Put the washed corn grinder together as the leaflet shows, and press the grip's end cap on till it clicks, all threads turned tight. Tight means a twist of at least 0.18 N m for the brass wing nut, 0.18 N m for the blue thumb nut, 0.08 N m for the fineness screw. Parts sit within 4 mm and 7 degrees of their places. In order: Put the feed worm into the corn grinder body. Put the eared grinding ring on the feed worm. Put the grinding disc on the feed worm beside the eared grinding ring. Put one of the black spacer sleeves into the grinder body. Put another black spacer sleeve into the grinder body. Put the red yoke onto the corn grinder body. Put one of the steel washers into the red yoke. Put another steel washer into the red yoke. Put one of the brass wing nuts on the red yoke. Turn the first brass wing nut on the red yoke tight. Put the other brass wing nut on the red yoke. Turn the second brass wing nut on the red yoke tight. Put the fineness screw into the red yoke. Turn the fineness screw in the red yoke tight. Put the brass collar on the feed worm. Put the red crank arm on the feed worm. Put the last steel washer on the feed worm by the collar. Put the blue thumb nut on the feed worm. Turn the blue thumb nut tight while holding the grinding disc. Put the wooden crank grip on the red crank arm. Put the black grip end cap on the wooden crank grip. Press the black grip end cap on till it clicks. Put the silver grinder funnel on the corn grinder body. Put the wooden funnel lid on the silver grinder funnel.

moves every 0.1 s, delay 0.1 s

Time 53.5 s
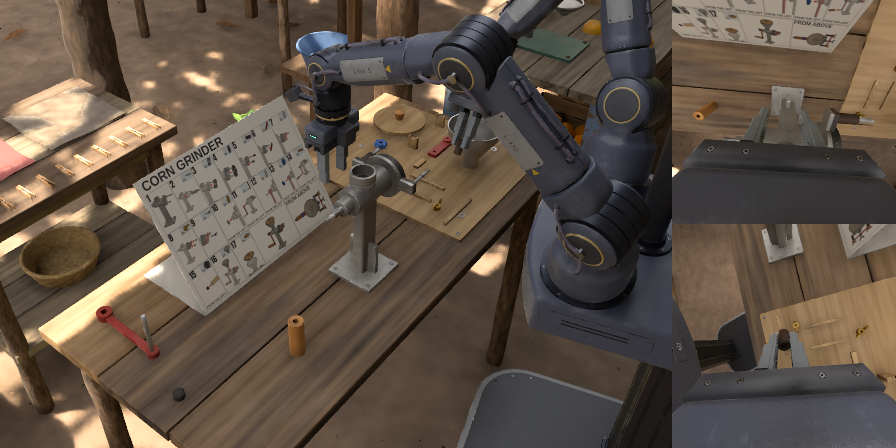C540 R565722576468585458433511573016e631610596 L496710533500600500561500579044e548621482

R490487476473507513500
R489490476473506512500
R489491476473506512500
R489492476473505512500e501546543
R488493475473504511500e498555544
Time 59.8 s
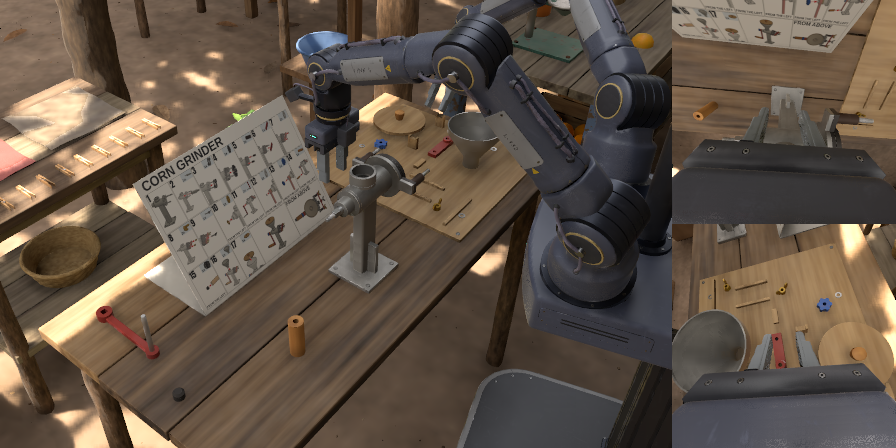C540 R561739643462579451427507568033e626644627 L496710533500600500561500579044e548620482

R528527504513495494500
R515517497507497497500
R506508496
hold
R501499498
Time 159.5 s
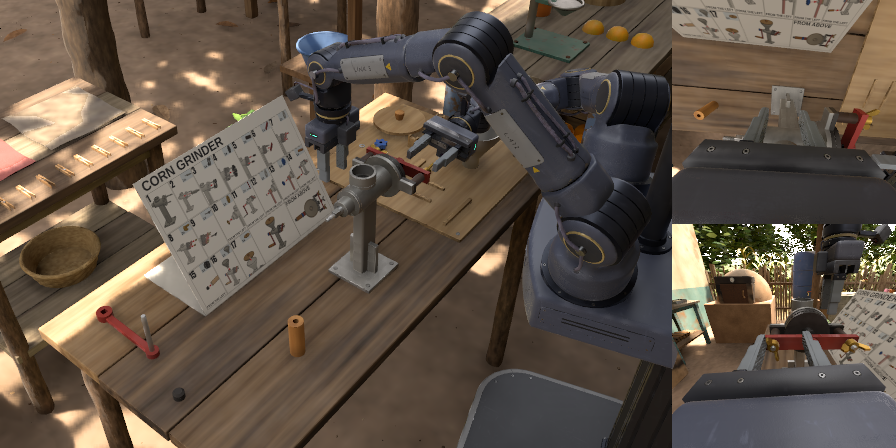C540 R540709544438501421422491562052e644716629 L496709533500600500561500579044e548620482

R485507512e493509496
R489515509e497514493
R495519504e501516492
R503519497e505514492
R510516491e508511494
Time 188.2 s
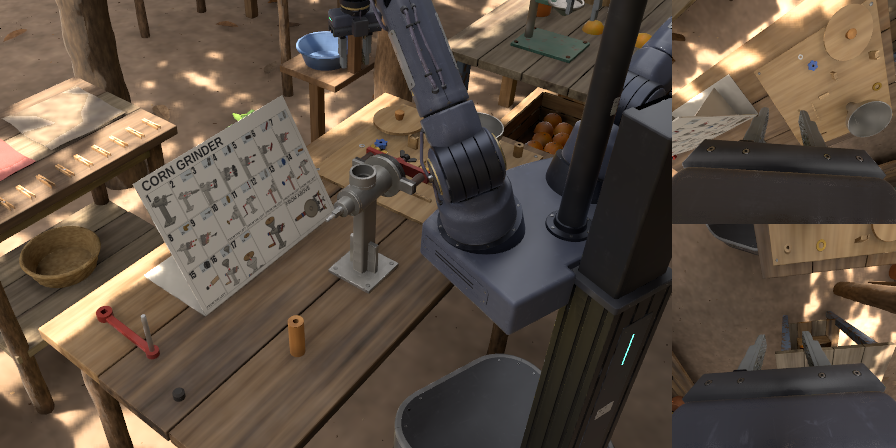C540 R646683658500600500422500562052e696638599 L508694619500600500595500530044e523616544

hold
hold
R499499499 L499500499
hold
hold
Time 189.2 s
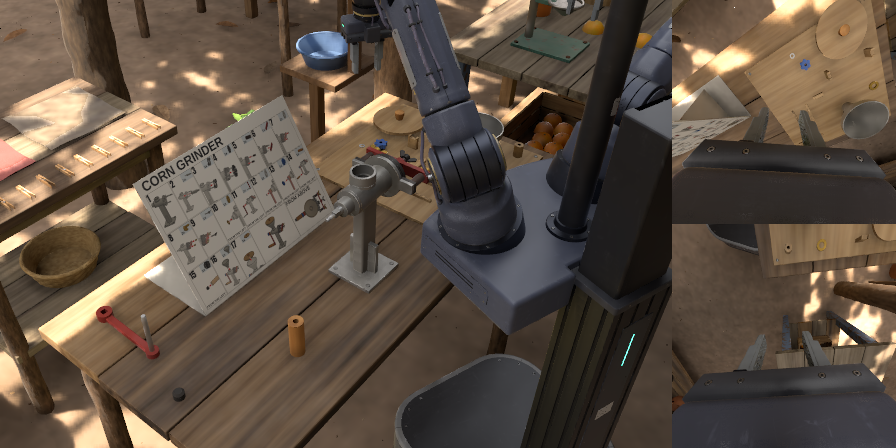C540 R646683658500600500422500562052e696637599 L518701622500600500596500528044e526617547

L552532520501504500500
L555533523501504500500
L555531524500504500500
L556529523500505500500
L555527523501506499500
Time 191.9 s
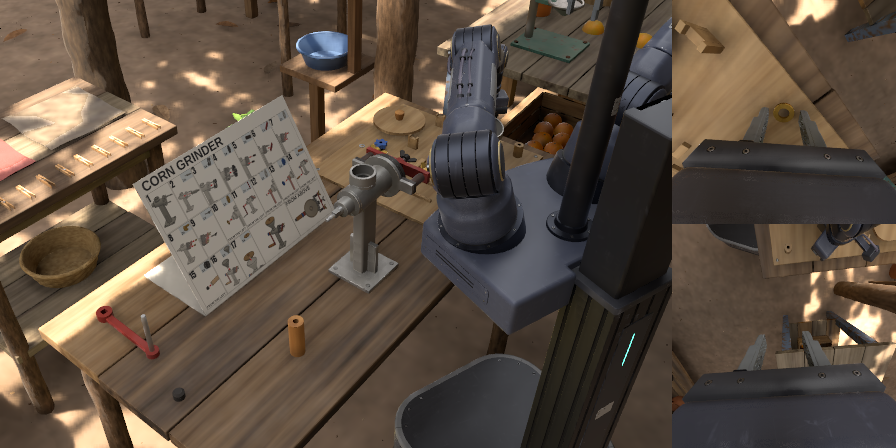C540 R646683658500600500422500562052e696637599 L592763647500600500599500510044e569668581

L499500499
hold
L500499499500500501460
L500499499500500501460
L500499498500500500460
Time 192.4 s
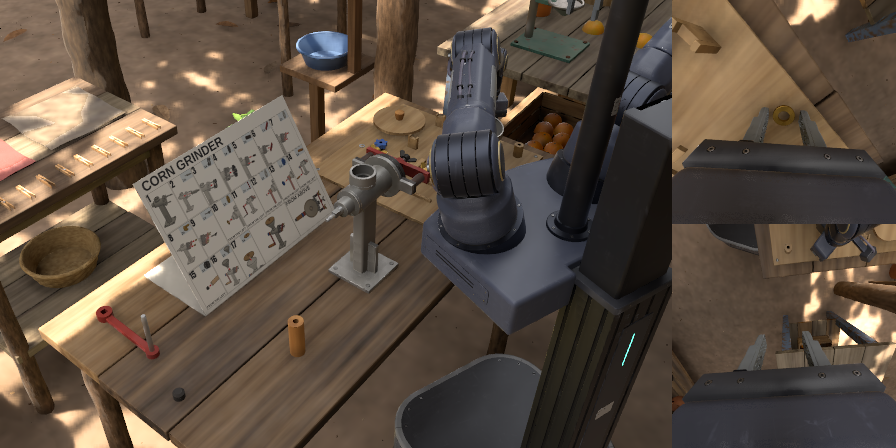C540 R646683658500600500422500562052e696637599 L592765647499600500599501510044e570669581

L499499498500500500460
hold
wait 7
L500498499
hold
hold
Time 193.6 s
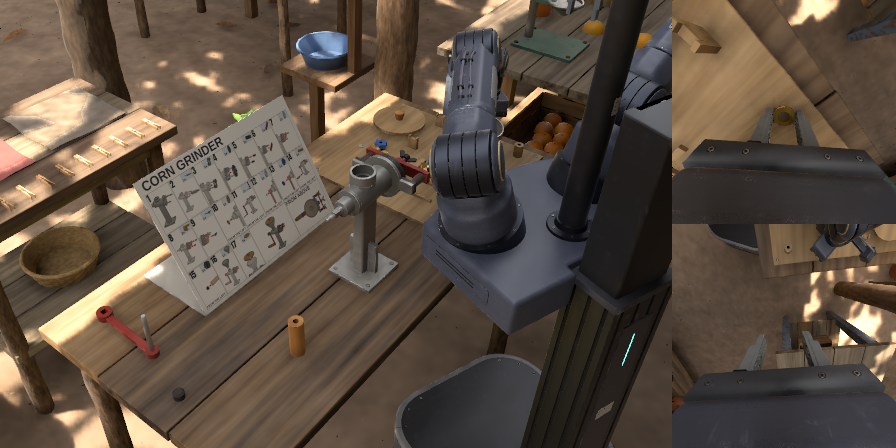C540 R646683658500600500422500562052e696637599 L592765647499600500599501510031e569669581

hold
L499485498
L498471498501499499500
L494462500503497497500
L486461500506494494500
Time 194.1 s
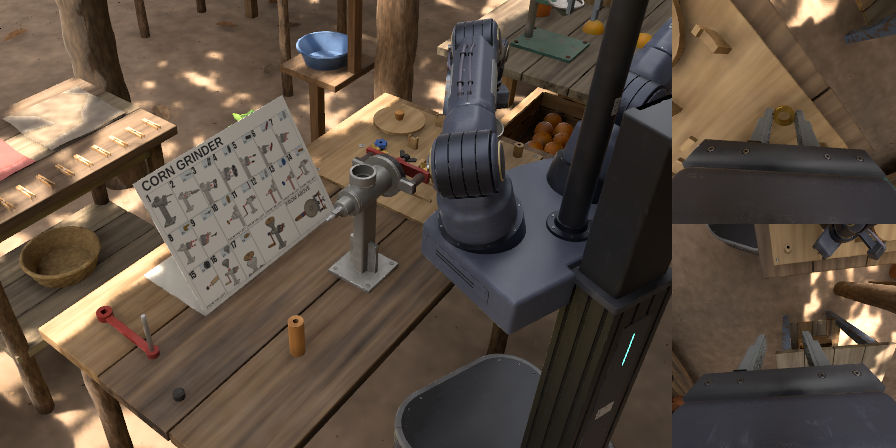C540 R646683658500600500422500562052e696637599 L592757647500600501599499511031e569664580

L470460502509489491500
L456462503512485487500
L446465500514483484500
L445469493514482482500
L445471486513482481500
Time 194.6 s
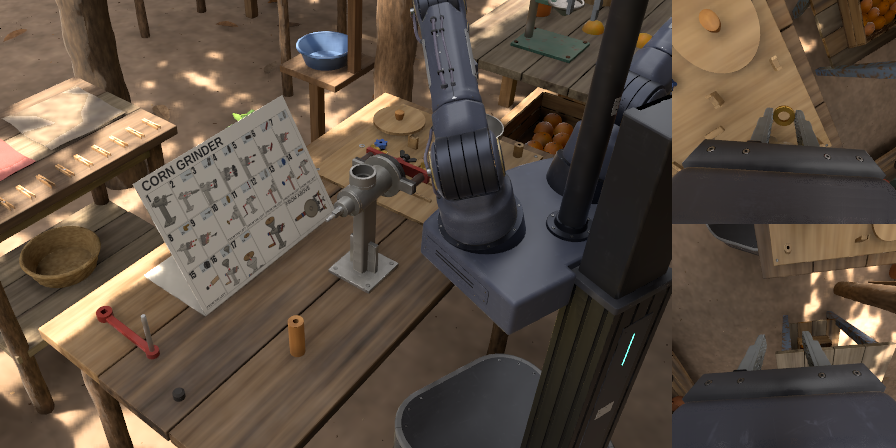C540 R645683658500600500422500562052e696637599 L571737648519595524591474532031e547639572

L445471480512483479500
L447474473511485479500
L449476467510486479500
L453478462508487479500
L454480458507489480500
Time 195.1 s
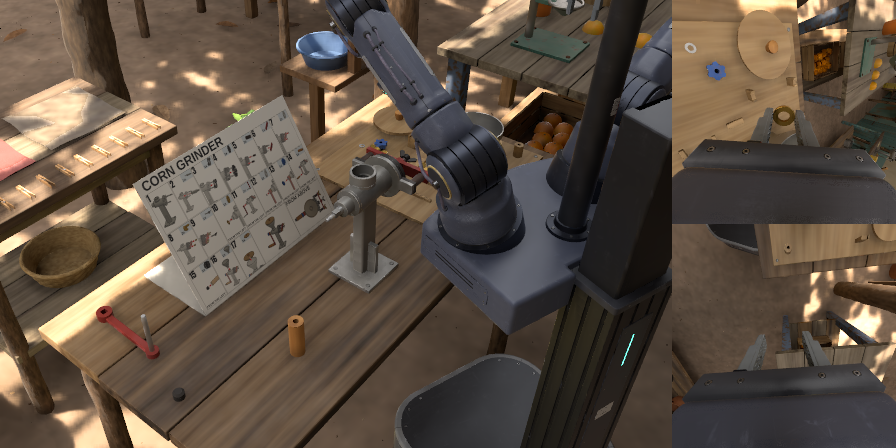C540 R645683658500600500422500562052e696637599 L543723635540576551562436546031e508630548

L456482454507491481500
L458484450506492481500
L460486447505493481500e466524423
L463487446505494482500e479522426
L465489443505494483500
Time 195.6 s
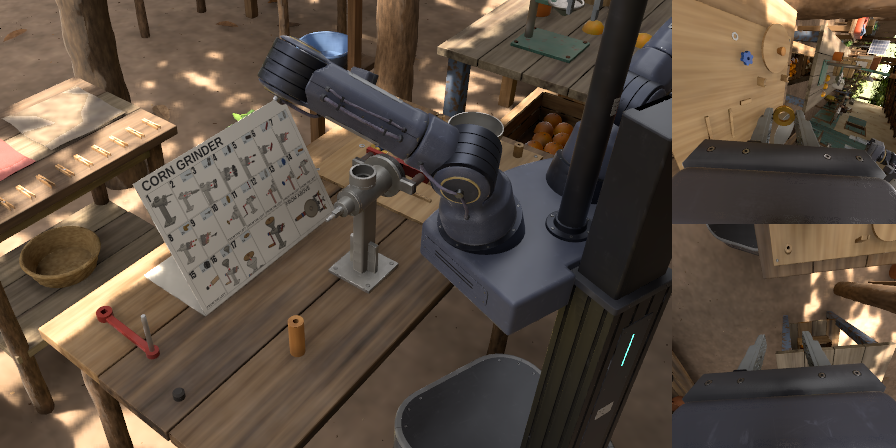C540 R645683658500600500422500562052e696638599 L521714609553553566528415545031e481640509

L467491443504495485500
L469493441503497486500
L471494440503498486500
L472495438503498486500
L473496437503498487500
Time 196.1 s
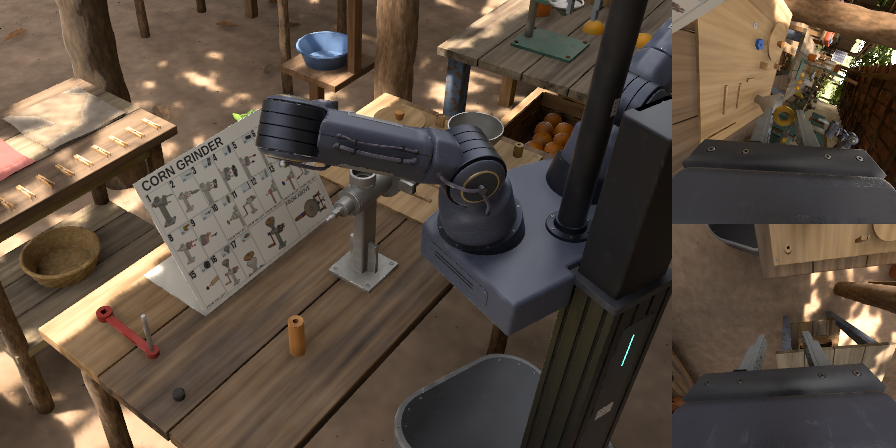C540 R645683658500600500422500562052e696638599 L505710578559534574502408540031e481646474

L475498436502499489500
L477499436502499490500
L479500436502499490500
L479501433502500490500e516507472
L482502433501500491500
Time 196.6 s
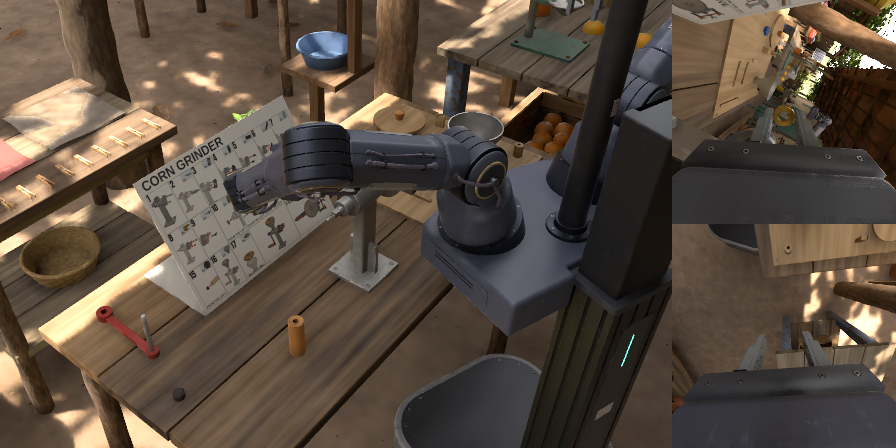C540 R645683658500600500422500562052e696638599 L492709545561519577483408536031e492646454

L484504432501500491500
L486505432502500491500
L489506433502501492500
L494507437501501493500
L499508443500501493500e509515484
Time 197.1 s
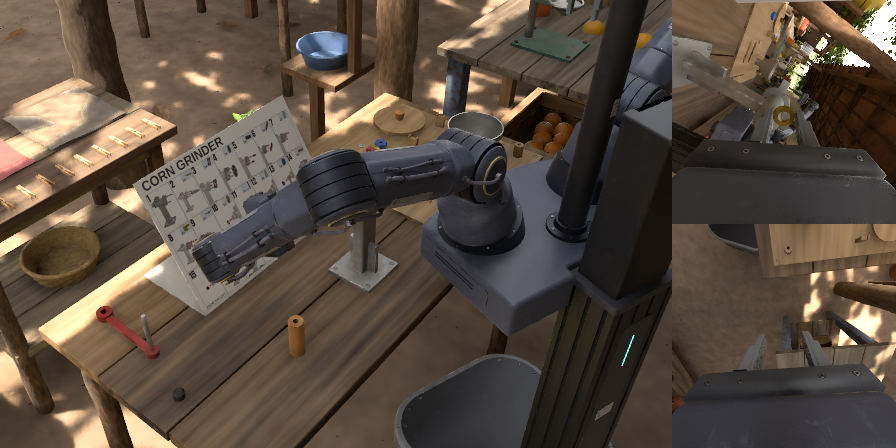C540 R645683657500600500422500562052e696638599 L484710510562508578470410533031e499650443

L507507460501501493500
L513506480501501494500
L517504498500501496500
L518502510500500497500
L512500510
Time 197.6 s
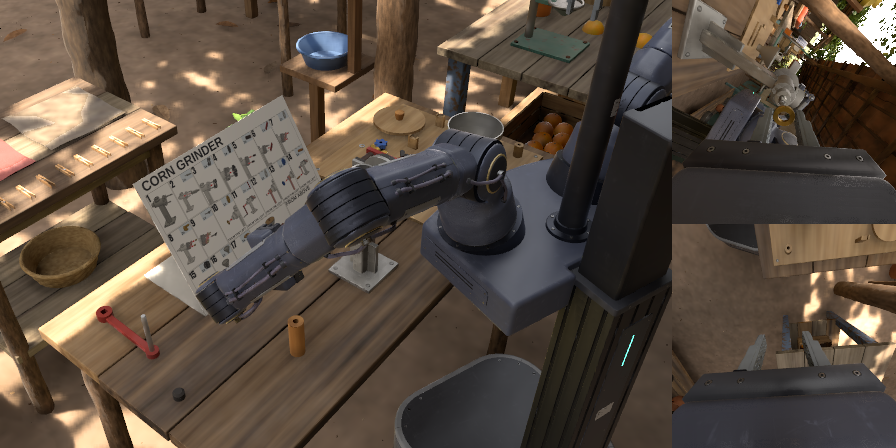C540 R645683657500600500422500562052e696638599 L489713497563501578462413532031e503655437

hold
hold
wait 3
L501500500
L501501501
hold
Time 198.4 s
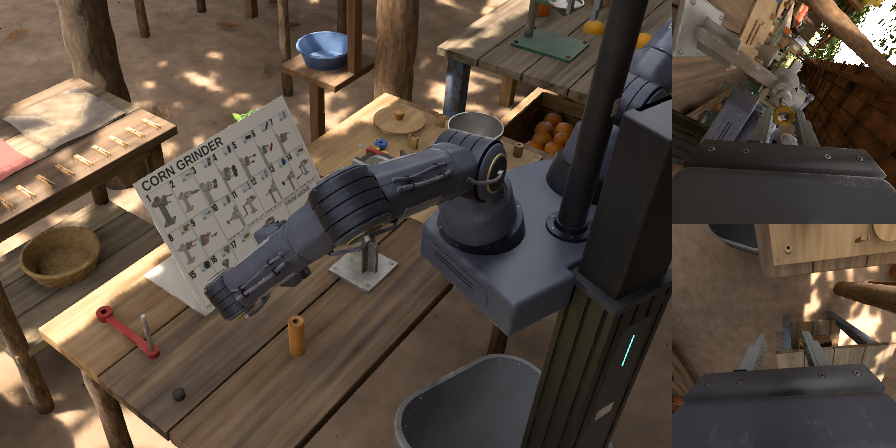C540 R645683657500600500422500562052e696638599 L491713499562501578461413532031e503654437

hold
hold
L502499501
L503500502
L506500505
L508500508
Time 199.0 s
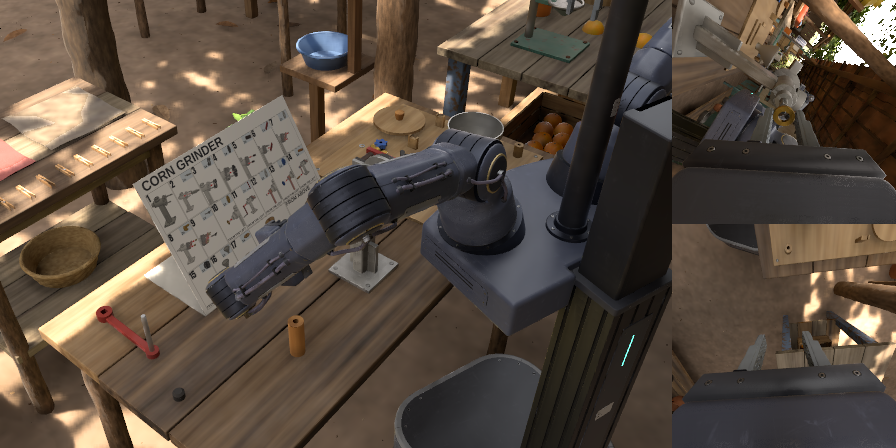C540 R645683657500600500422500562052e696638599 L492713500562500578461413532031e503654437

L509499511
L509499511
L509499510
L508499508
L504500505
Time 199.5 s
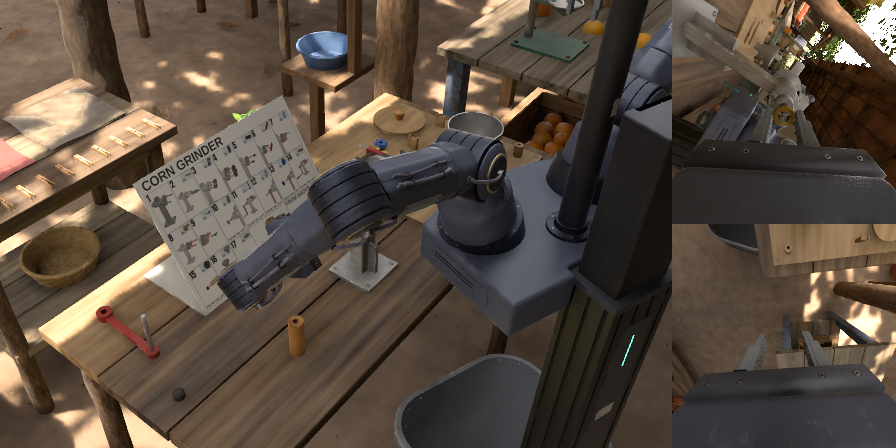C540 R645683657500600500422500562052e696638599 L496713506562501578461413532031e503652438

L502500502
hold
hold
L503499502
L505499505
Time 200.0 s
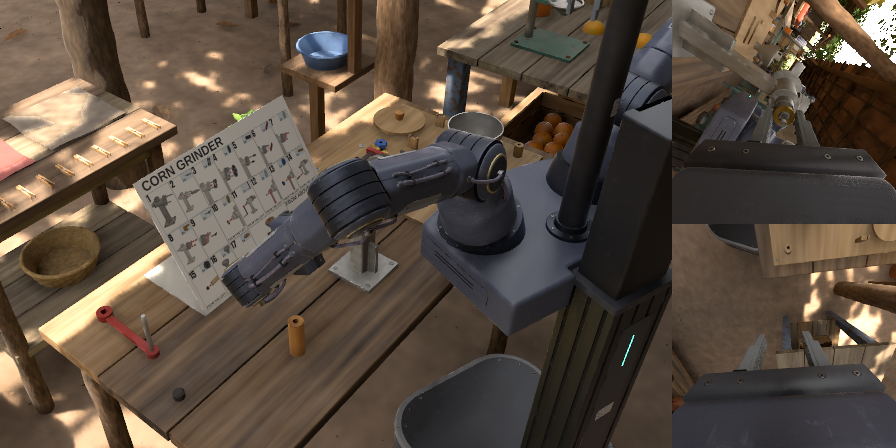C540 R645683657500600500422500562052e696638599 L498713507562501578461414532031e503652438

L506499507
L506500506
L503500503
hold
hold
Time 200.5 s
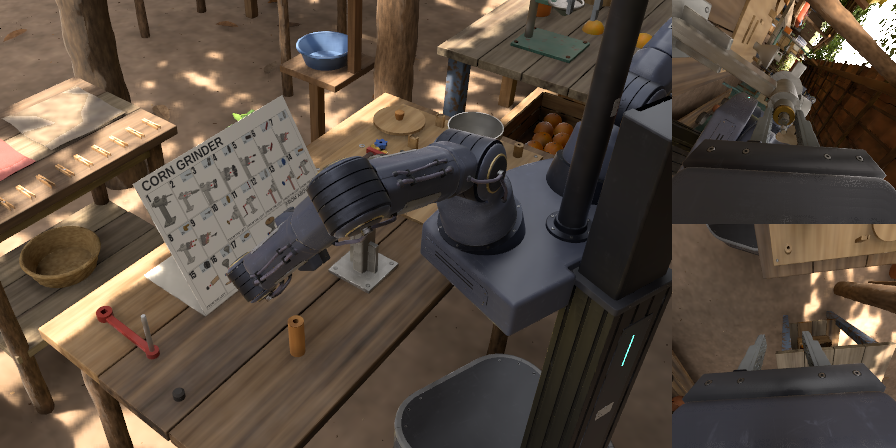C540 R645683657500600500422500562052e696638599 L500714510562501578461413532031e503651438

L501499499500500500512
hold
hold
hold
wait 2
L497500495e502503497
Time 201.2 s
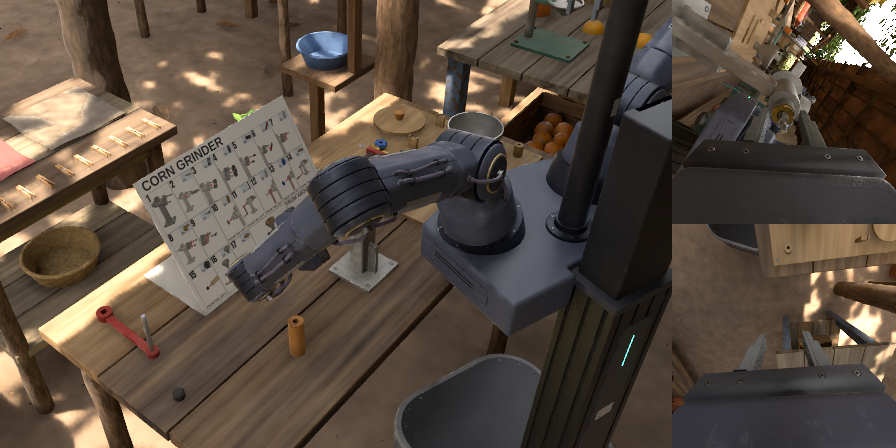C540 R645683657500600500422500562052e696638599 L500713510562501578461414532043e503651438

L491500487
L485500480
L481500476
L484499477
L493498481
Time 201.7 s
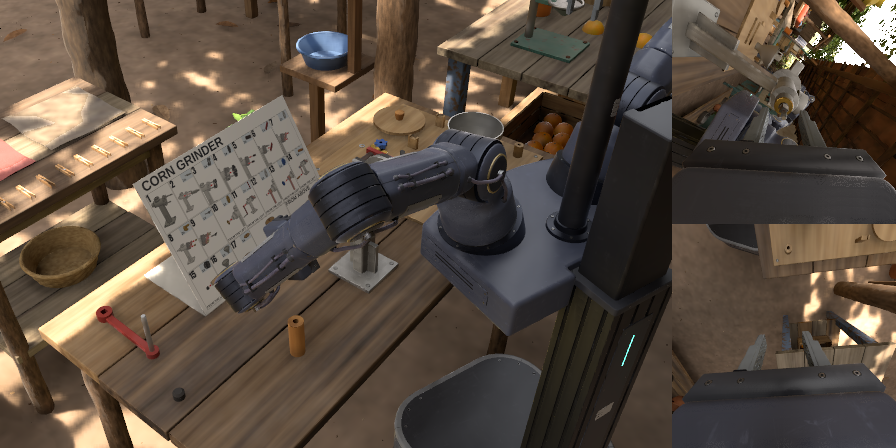C540 R645683657500600500422500562052e696638599 L494714502562501578461414532043e503653437

L506495483
L519491480
L526489480e521483492
L526490485e517483496
L519493491e508485502
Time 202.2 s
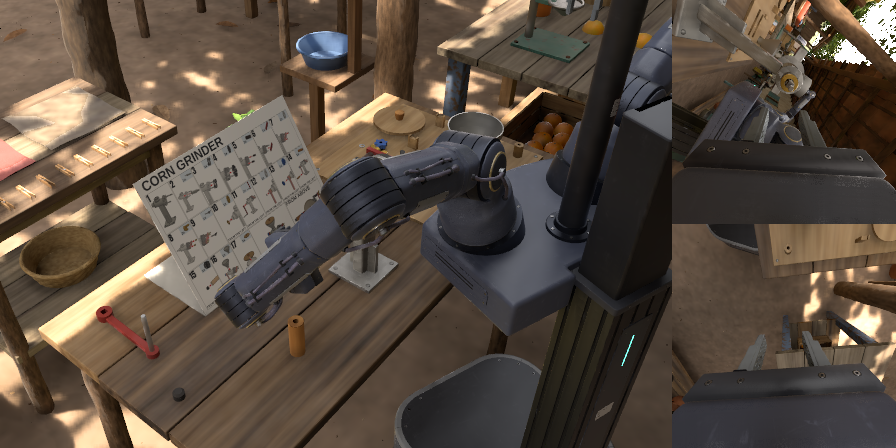C540 R645683657500600500422500562052e696638599 L498710492562501578461414532043e509649435

L508496496
hold
hold
hold
hold
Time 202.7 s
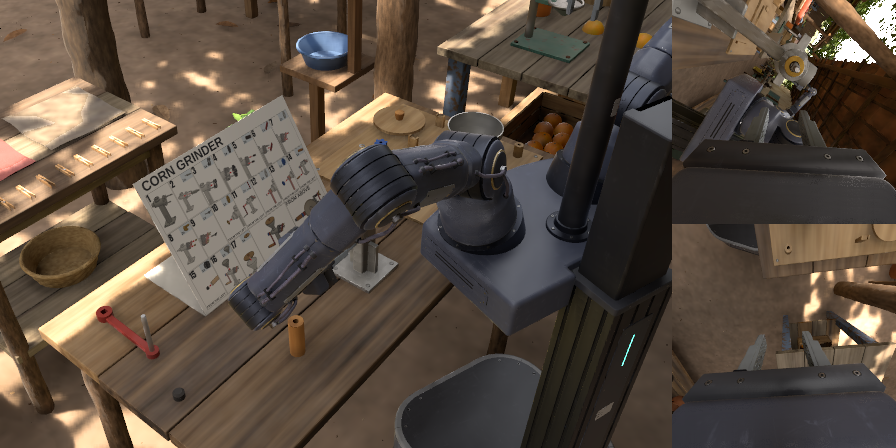C540 R645683657500600500422500562052e696638599 L503708490562501578461414532043e511645436

hold
hold
hold
hold
B500504500
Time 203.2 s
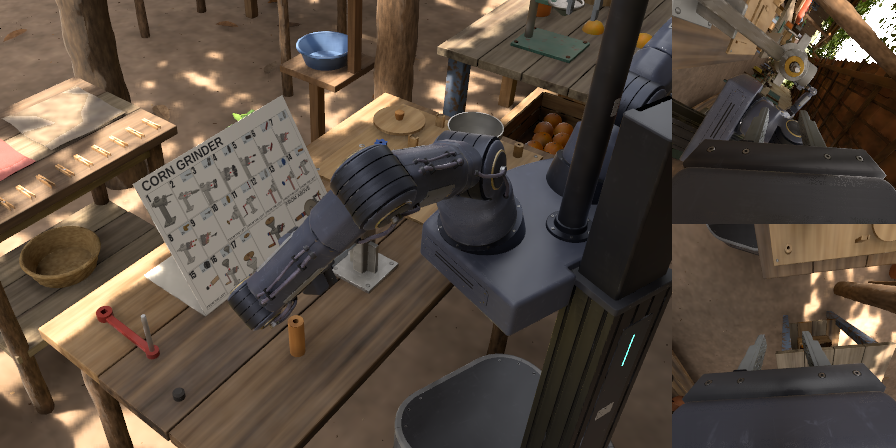C540 R645683657500600500422500562052e696638599 L503708490562501578461414532043e511645436

B499515499
B497531498
B496541498
B496542499
B497534499
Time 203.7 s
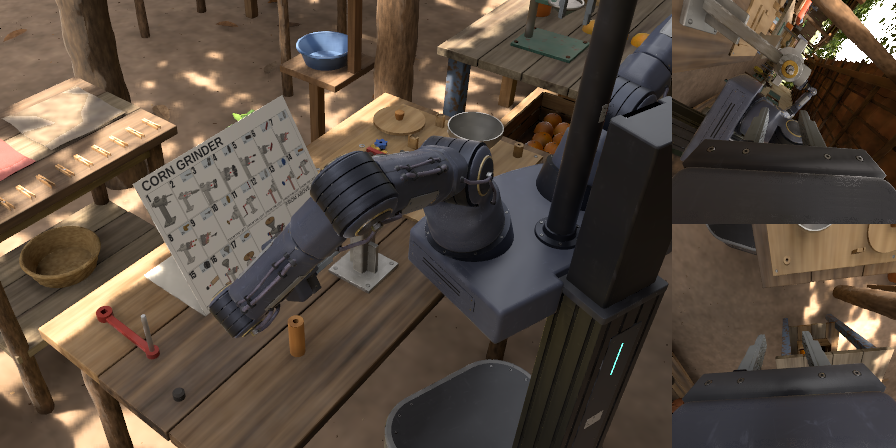C540 R637683651500600500422500563052e687637592 L494708484563501578461414532043e502645429

B498517499
L505498503
hold
hold
hold
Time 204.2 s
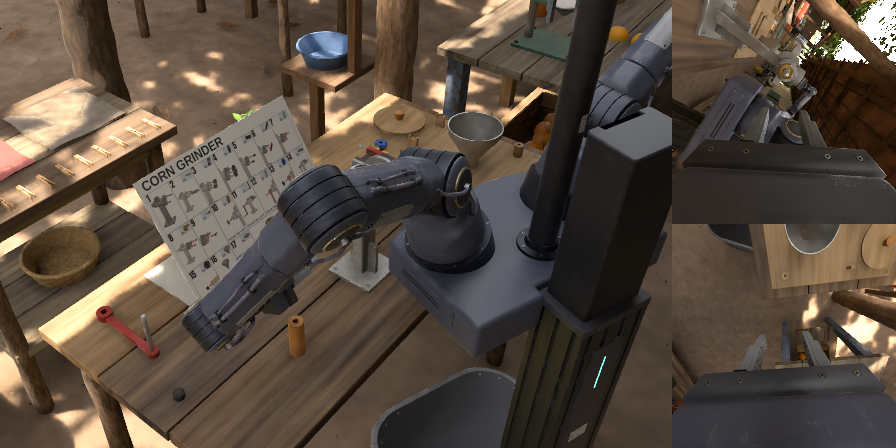C540 R631683645500600500422500563052e680638586 L487708478563501578461413532043e495644424

hold
hold
hold
L496500500494500498485
L488502500487499495500
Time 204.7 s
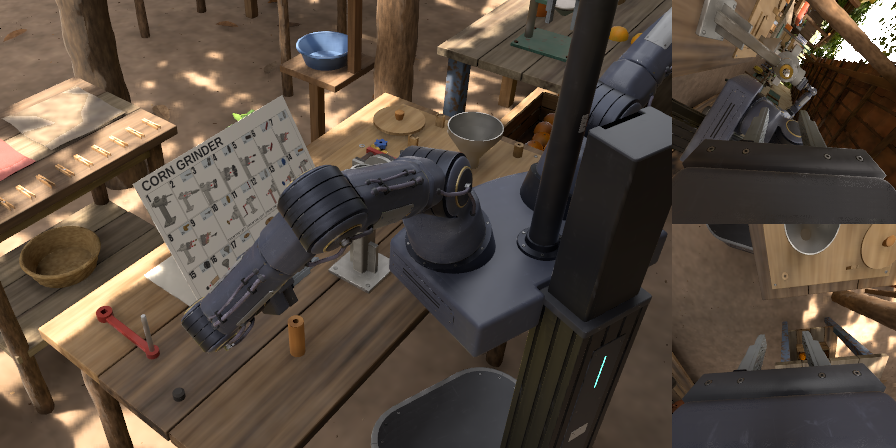C540 R630683645500600500422500563052e680638586 L487709478563501578461414532043e495645424

L476507501479498493500
L466511502474497491500
L461511502471496490500
L461511501471494490500
L463510501471492490500
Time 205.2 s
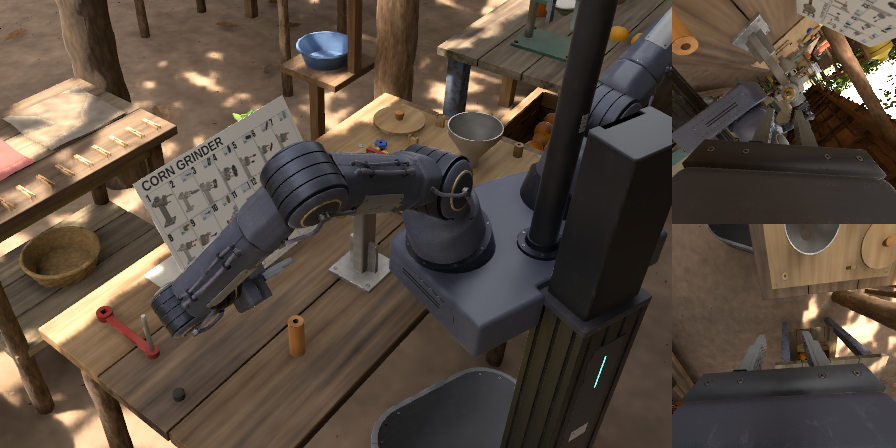C540 R630683645500600500422500563052e680638586 L471713479561525575447442562028e486639435

L464510501471490491500e488495517
L464510501471488492500
L466510500473487492500
L466510500474486492500
L466510501473485493500
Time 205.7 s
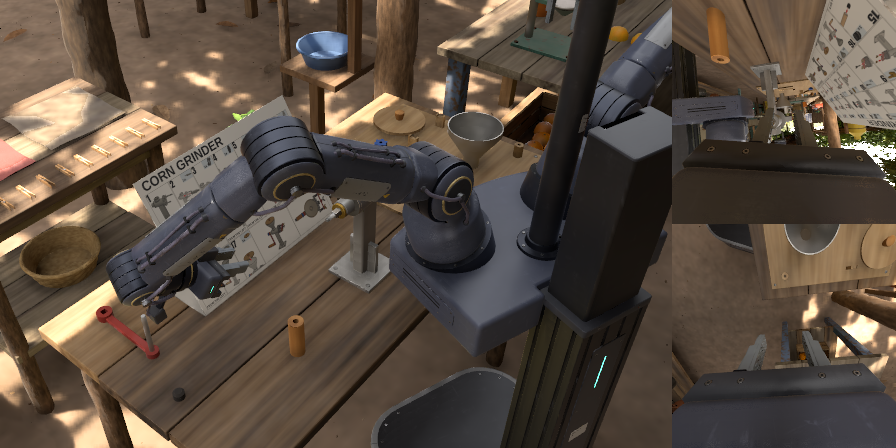C540 R630683645500600500422500563052e680638586 L453718479554550567429485569028e480638443

L466510501473483494500
L466511501475482495500
L466512501476481496500
L467512501476480497500
L467512502477479498500
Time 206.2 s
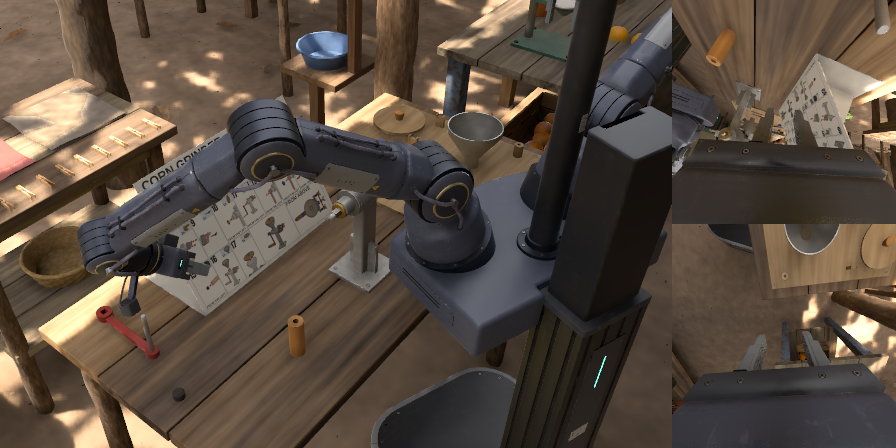C540 R630683645500600500422500563052e680638586 L434724480542574552411521541028e474637453

L466512502477477498500
L466513502479477500500e488507517
L465515503480477501500
L464517504481475502500
L464518505482475503500
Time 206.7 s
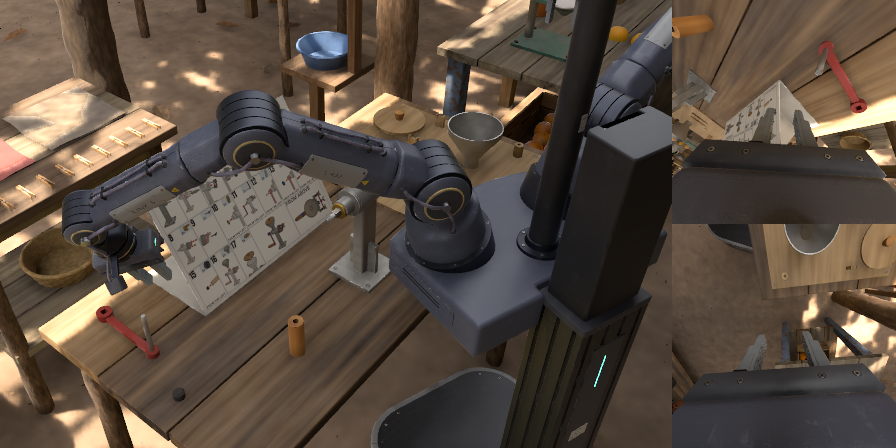C540 R630683645500600500422500563052e680638586 L415732481527591533405531491028e468640464

L463521506482474505500
L463525508483474506500
L462530511485474507500
L465533512487476507500
L475531509490481506500
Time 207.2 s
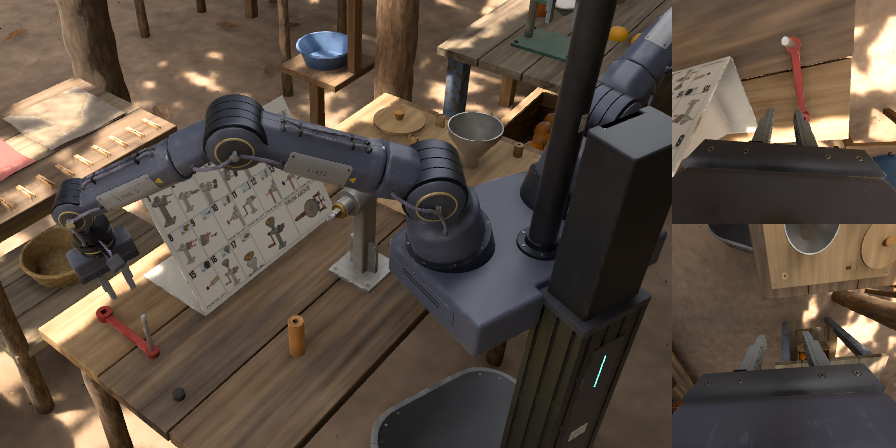C540 R630683645500600500422500563052e680638586 L394745486508599510421513440028e459651478

L486526506493486505500
L495514502496493504500
hold
hold
L501499499500500500500
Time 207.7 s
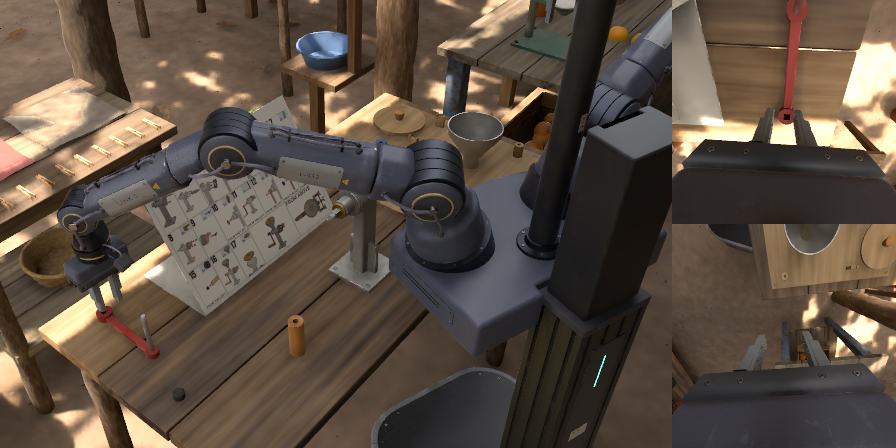C540 R630683645500600500422500563052e680637586 L387755489500600500435500424028e456660486

hold
hold
hold
hold
hold
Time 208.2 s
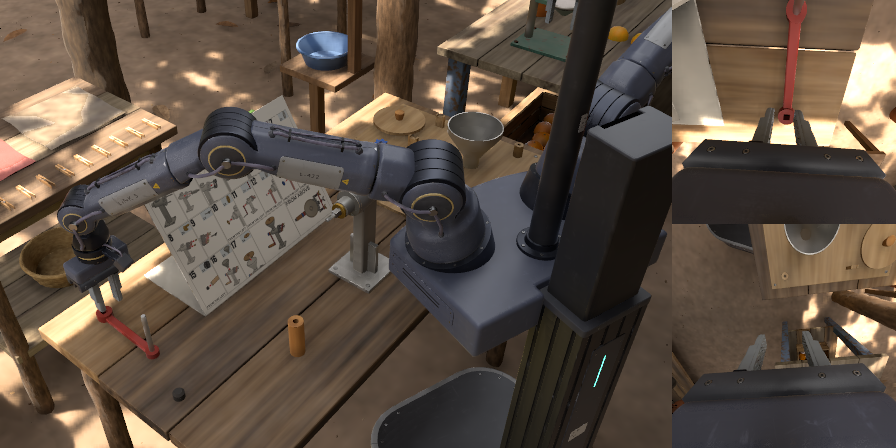C540 R630683645500600500422500563052e680637586 L387755489500600500435500424028e456660486

hold
hold
L501507496
L502514492
L502519493
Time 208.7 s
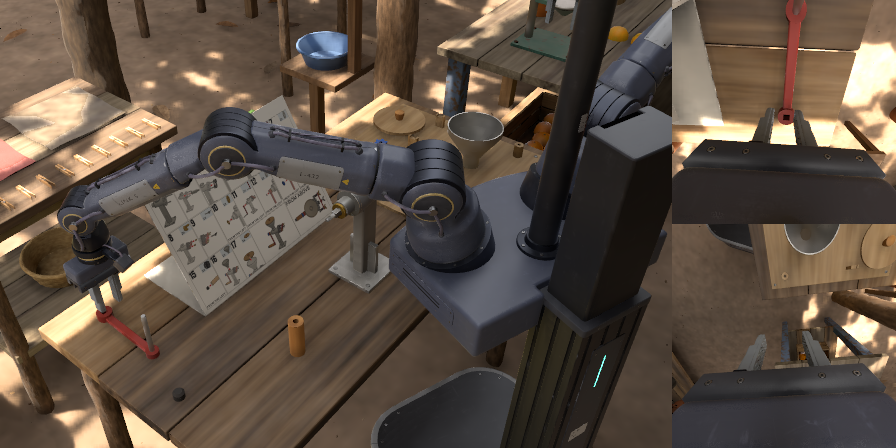C540 R630683645500600500422500563052e680637586 L387756488500600500435500424028e456661486

L501519495501500500500
L501518498
L501515499
L500508500
hold
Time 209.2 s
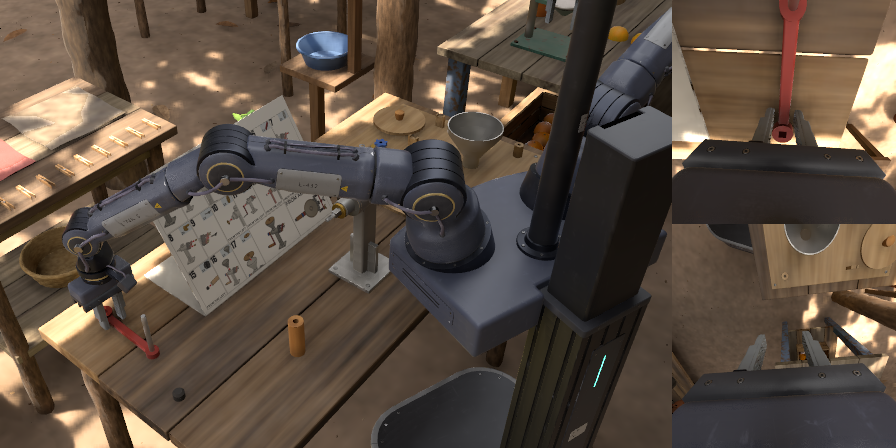C540 R630683645500600500422500563052e680638586 L387766486500600500435500424028e455668485

L501499499
L501499499500500500472
hold
hold
hold
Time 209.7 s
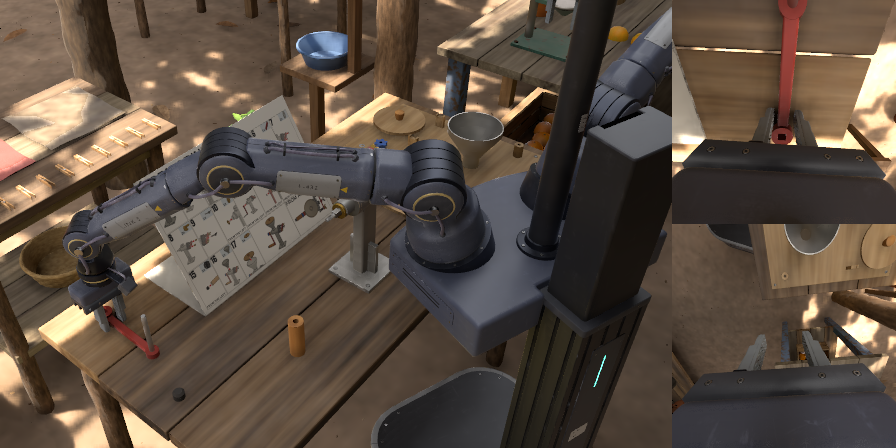C540 R630683645500600500422500563052e680637586 L387767486500600500435500424028e455669485

hold
hold
hold
hold
hold
